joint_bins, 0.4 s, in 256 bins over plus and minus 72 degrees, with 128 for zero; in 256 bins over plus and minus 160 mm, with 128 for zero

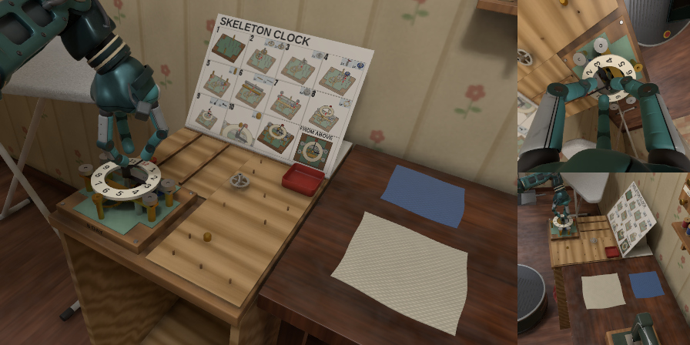R joints -43 6 92 -40 -90 -102, 383 182 893, 1 0 -100, -79 62 -1, 25, tips 0 -21 153, 18 10 153, -18 10 152. Torso joints 824. Base. Camera 169 -356 1263, 56 59 -58, 76 -64 9

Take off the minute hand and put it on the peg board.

124 130 123 128 128 134 43 128 128 128 128 128 128 128 128 128 128 128 128 128
